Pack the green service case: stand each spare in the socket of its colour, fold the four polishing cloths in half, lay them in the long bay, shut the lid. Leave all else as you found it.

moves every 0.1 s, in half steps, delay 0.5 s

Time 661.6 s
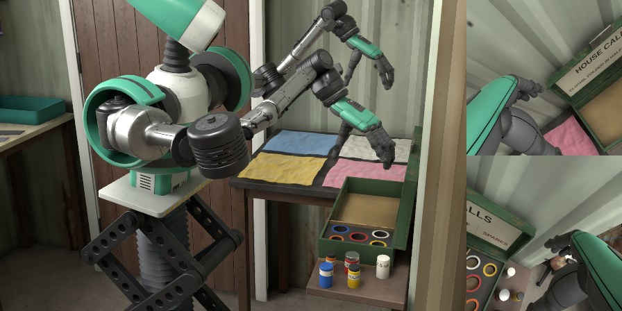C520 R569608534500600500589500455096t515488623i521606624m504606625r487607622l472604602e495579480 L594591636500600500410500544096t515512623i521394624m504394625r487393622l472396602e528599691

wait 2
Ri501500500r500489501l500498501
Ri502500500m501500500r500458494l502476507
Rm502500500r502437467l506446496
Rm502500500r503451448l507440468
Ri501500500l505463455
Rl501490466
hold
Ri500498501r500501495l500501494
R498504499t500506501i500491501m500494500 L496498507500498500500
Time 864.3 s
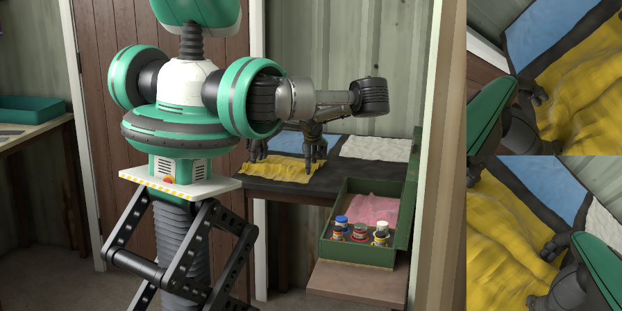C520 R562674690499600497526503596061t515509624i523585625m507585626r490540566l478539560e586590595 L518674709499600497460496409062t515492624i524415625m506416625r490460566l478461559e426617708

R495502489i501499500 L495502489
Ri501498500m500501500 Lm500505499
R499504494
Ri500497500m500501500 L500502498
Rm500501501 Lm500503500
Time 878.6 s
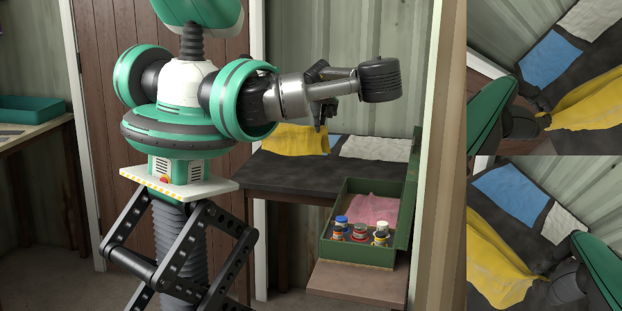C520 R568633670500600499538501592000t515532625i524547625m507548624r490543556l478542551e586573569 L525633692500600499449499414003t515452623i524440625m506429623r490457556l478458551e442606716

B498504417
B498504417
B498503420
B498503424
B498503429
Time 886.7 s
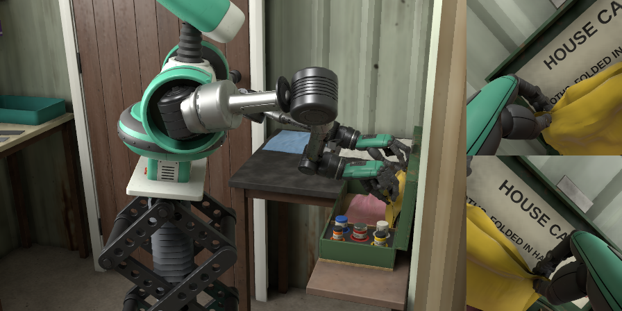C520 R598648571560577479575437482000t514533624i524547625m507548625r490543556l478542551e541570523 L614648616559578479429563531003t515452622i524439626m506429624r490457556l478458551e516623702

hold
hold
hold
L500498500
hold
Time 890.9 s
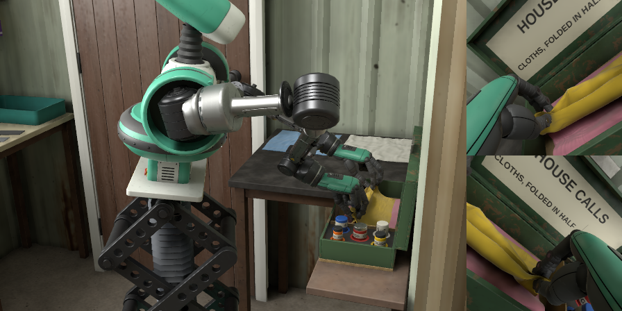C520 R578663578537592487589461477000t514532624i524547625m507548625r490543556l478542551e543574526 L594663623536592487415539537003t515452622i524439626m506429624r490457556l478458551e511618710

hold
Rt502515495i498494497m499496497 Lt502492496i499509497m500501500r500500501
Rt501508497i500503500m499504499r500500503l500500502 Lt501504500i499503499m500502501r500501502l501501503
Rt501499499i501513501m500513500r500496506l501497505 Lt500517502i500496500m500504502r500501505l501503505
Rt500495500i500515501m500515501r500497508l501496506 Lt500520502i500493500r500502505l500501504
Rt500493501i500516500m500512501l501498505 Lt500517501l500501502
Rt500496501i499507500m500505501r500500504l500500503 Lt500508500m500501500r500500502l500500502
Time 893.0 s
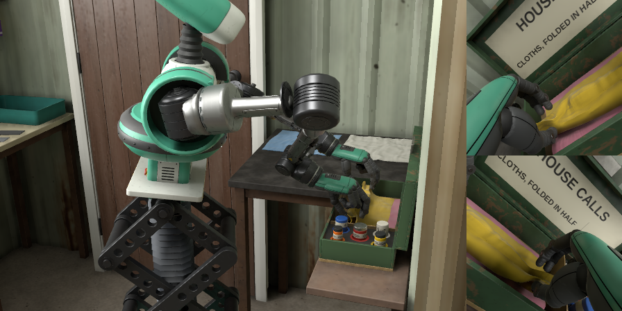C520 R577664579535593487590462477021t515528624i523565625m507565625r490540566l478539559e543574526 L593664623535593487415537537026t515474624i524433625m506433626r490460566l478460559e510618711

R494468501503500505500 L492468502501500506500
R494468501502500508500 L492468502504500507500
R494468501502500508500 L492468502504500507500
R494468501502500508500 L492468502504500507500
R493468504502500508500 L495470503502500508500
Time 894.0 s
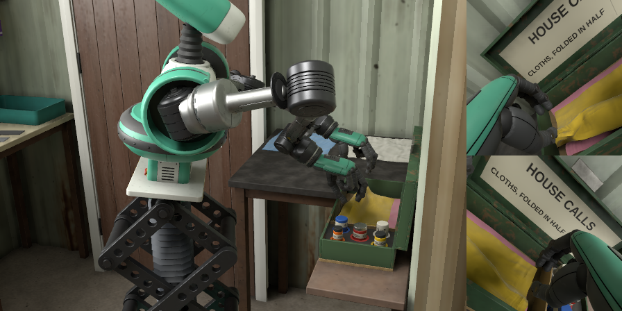C520 R574651579529595490592470476021t515528624i523565625m507565625r490540566l478539559e539566520 L590651624529595490412530537026t515474624i524433625m506433626r490460566l478460559e512612713

R493470506504500507500 L493472506502500508500
R495474505501500506500 L495474505502500508500
R495482503501500506500 L495482505
R499488502 L497486503503500503500
R499492502500500502500 L498492500
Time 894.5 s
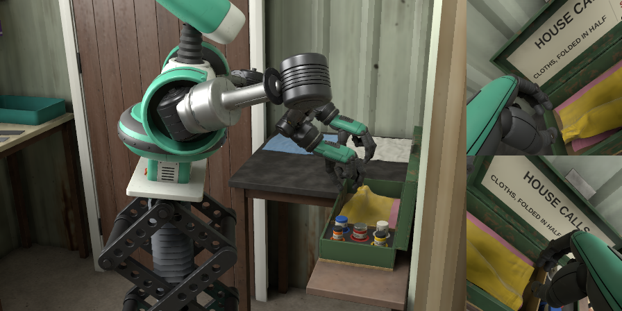C520 R572643581521597493594478475021t515528624i523565625m507565625r490540566l478539559e536561516 L588643626521597492410523538026t515474624i524433625m506433626r490460566l478460559e514607714

L500496500500500502500
hold
hold
hold
B500500502
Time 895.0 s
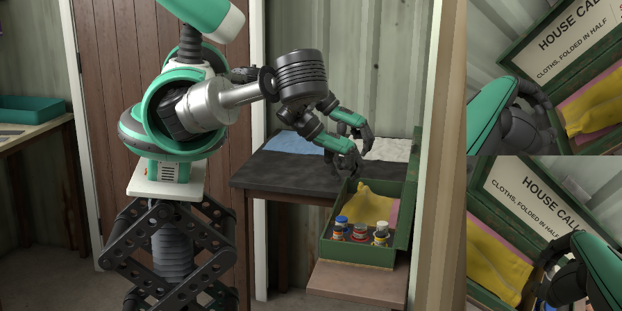C520 R571638582516598494595483475021t515528624i523565625m507565625r490540566l478539559e534558514 L586638627517598494409518538026t515474624i524433625m506433626r490460566l478460559e515604714

B501499508
B501498517
B502498527
B502497536
R500498500 B503496544
B504495552
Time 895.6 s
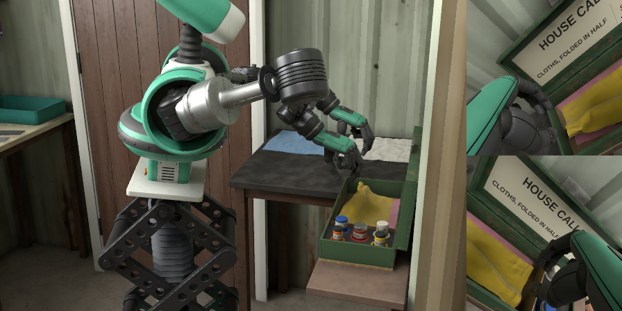C520 R571638582516599494595483475021t515528624i523565625m507565625r490540566l478539559e534558514 L586638627516599494409517538026t515474624i524433625m506433626r490460566l478460559e515603714

B504495560
B505495566
B505494572
B506494576
B505493580
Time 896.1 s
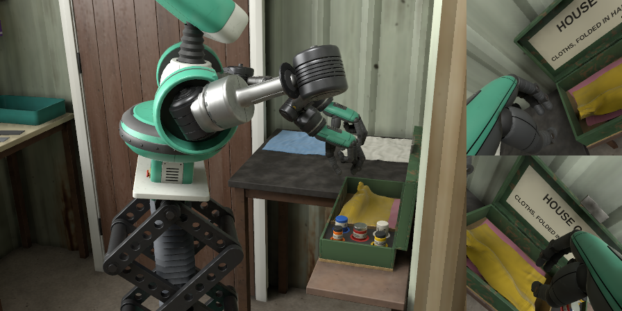C520 R573638594517599496598483487021t515528624i523565625m507565625r490540566l478539559e544558521 L584638641517599496405517527026t515474624i524433625m506433626r490460566l478460559e504603718

B506493583
B506493585
B506493586
B506493585
B506493584
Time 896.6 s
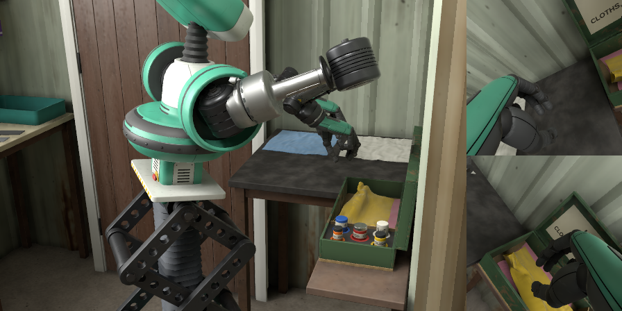C520 R575638617517599500598483509021t515528624i523565625m507565625r490540566l478539559e564558541 L574638665517599500402517505026t515474624i524433625m506433626r490460566l478460559e477603722

B506493581
B505493577
B505494572
B505495567
B505495561
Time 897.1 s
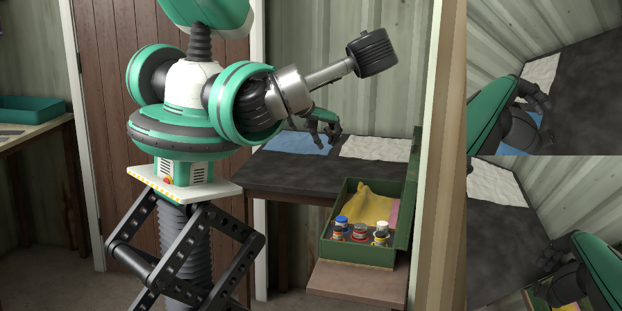C520 R567638650516599506590483541021t515528624i523565625m507565625r490540566l478539559e581558571 L551638695516599506406517472026t515474624i524433625m506433626r490460566l478460559e444603718

B504495554
B503496546
B502497538
B502498529
B501498520
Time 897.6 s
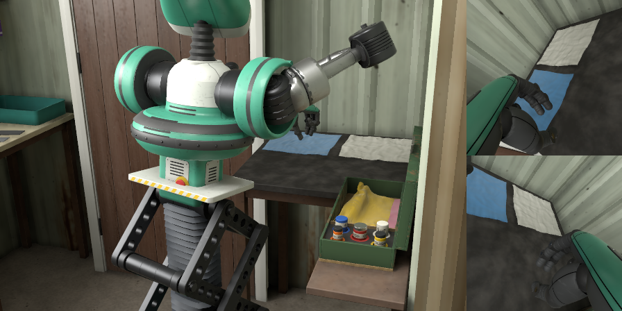C520 R554638674514599510576483563021t515528624i523565625m507565625r490540566l478539559e588558602 L526638713514599510416517448026t515474624i524433625m506433626r490460566l478460559e416603706

B501499510
hold
hold
hold
hold
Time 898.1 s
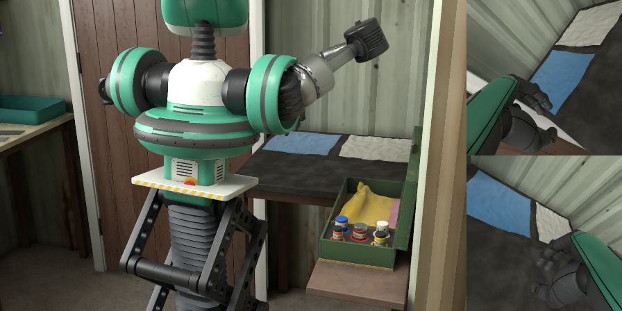C520 R544638684513599512566483573021t515528624i523565625m507565625r490540566l478539559e588558620 L511638719513599512425517437026t515474624i524433625m506433626r490460566l478460559e402603696

R506496509500498500500t500497500i500503500m500503500 L503496505500498500500t500504500i500496500m500496500
R514492517498496500500t500491500i500509500m500509500 L509492510498496500500t500509500i500491500m500491500
R521488530499492502500t500486500i500514500m500514500 L515488519497492503500t500514500i500486500m500486500
R528486539497490503500t500484500i500516500m500516500 L520484524497490503500t500517500i500484500m500484500
R533482546497488503500t500483500i500517500m500517500 L523482529497488503500t500518500i500483500m500483500
R534478549497486503500t500482500i500517500m500517500 L524480531497486503500t500518500i500485500m500483500
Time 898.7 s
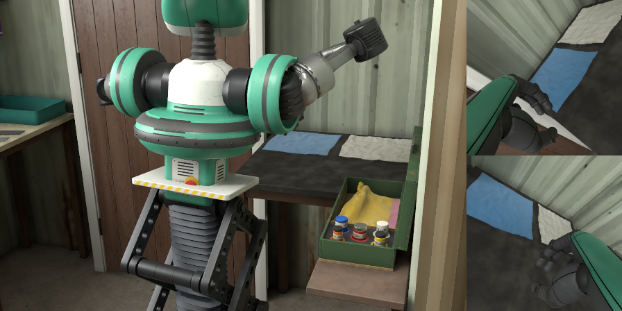C520 R543638685512599512565483574022t515528624i523565625m507565625r490540566l478539559e588558622 L510638720512599512425517436026t515474624i524433625m506433625r490460566l478460559e400603694

R537478553497486503500t500485501i500517500m500517500 L524480533497486503500t501515500i500483499m500483500
R537478553497488503500t500484498i500513499m499516499 L526478533496488501500t500513499i500487499m500487500
R537480553497488503500i500507499 L526478533496488501500
R537480553497486503500i500504499m500505500 L524480533497486503500t500503499m500497499
R537478553497486503500 L524480533497486503500
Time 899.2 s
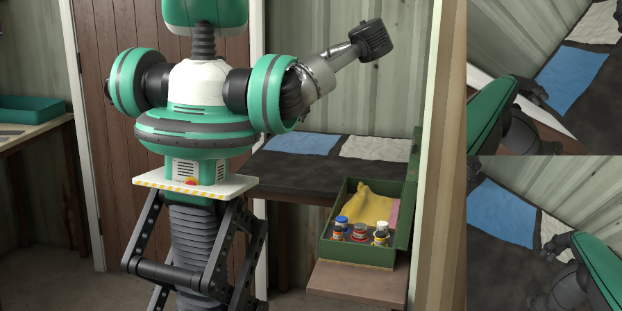C520 R550634695510599510559486580066t515507625i524588626m507588626r490540566l478539559e590558618 L515634726509599510431513429072t515497624i524410626m506410626r490460566l478460559e407603697

R537478551497486503500 L526480533497486503500
R537480551497486503500e493498512 L526478533497486503500
R537480553497486503500 L524478533497486503500
R537478553499488502500 L524480533497486503500
R537480551497488503500 L524480531497486503500
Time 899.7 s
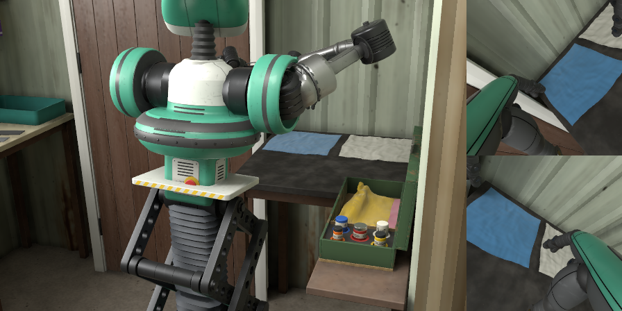C520 R560629708506600507549491587096t515488623i524604625m506606625r490540566l478539559e592559616 L521629734506600506439509421096t515512623i524396625m506394625r490460566l478460559e419602701

R537478553497486503500 L526480531497486503500
R537480551497486503500 L524478533497488503500
R531482544498488500500 L521482530499490502500
R525486537498490500500 L518484525498490500500e531478501
R519488526 L512490516498492500500
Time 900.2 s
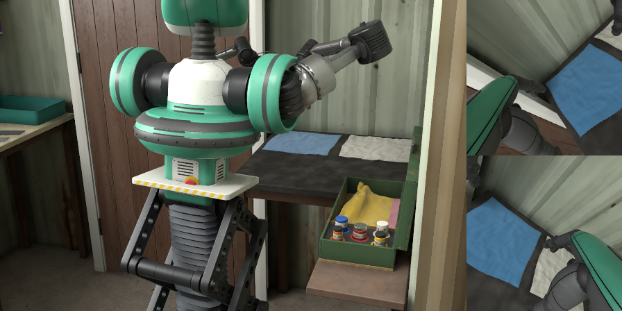C520 R569624722503600503538496592096t515488623i524604625m507606626r490540566l478539559e590559619 L527624743503600503450504414096t515512623i524396625m506394625r490460566l478460559e431599703

R512494518500496500500 L509492510
R506494509
hold
R500498498500500500500
L500498500500498500500
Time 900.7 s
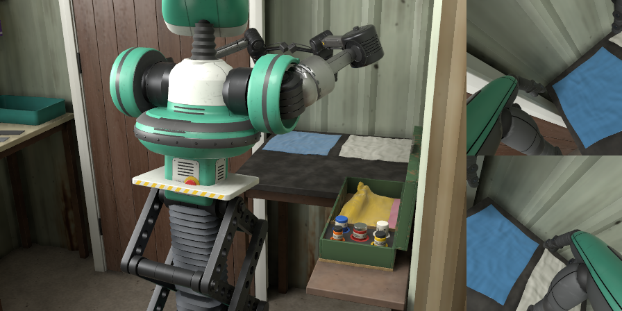C520 R577620734500600500528500596096t515488623i524604625m507606626r490540566l478539559e587563626 L533620750500600500459500409096t515512623i524396625m506394625r490460566l478460559e442594703

hold
R500500500
hold
hold
hold
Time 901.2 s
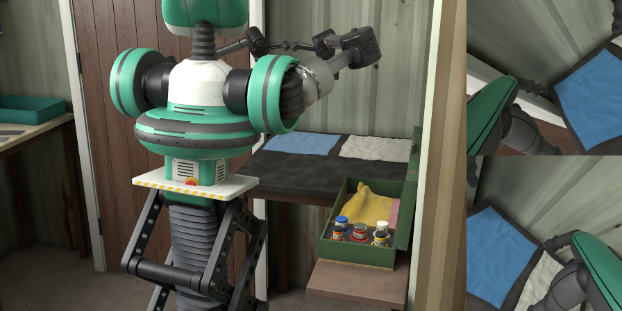C520 R578619735500600500527500596096t515488623i524604625m507606626r490540566l478539559e586564628 L533619751500600500460500409096t515512623i524396625m506394625r490460566l478460559e444592703

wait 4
R500506500 L500508500e504516499
R500520502e507528503 L500520500e506540501
R500536502498500500500e515552505 L500536500e509562504
R500548502e519564504 L500548502e510576506
R502554501e519566504 L501556504e510580506
R500552500e519562504 L500552502498500500500e510574506
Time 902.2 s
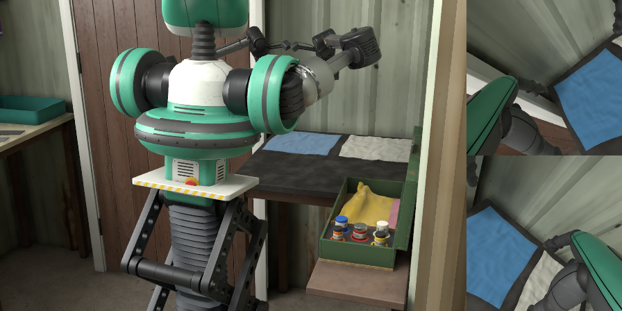C520 R579619735500600500527500596096t515488623i524604625m507606626r490540566l478539559e586564628 L534619751500600500460500408096t515512623i524396625m506394625r490460566l478460559e445592703

R500546500e517558504 L500544498e508566508
R500540500e517556504 L500540498e509564510
R500540500e517556504 L500542500e509566510
R500540500e517556504 L500542502e509564512
R500540500e517556504 L500540500e509564512
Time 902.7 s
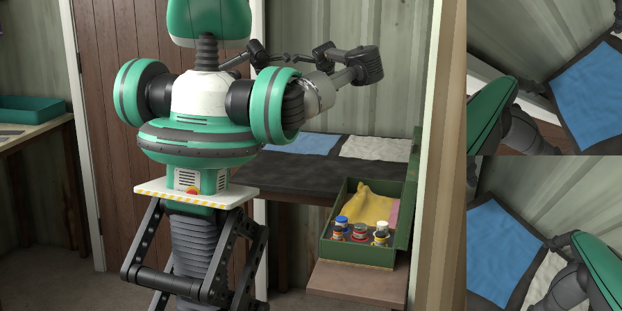C520 R579631736500600499527501596096t515488623i524604625m507606626r490540566l478539559e589577629 L534631752500600499460499408096t515512623i524396625m506394625r490460566l478460559e446608704

R500542498499500502500e518558506 L500540498e509564512
R500540498e518558506 L500540498e509564512
R500538500e518560506 L500540500e511564512
R500540500e518562506 L500540500e513566511
R500540500e518562506 L500538500e513566511
